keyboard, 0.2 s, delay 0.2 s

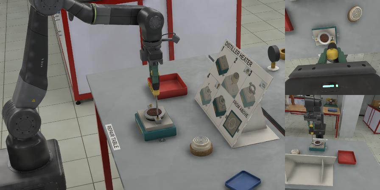R -12 755 1600, -1 100 -1, 22 0 -97, 31. Base. Camera 1007, -3 46 89, 100 7 0

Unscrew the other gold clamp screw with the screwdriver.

> r5 w1 e12 x31
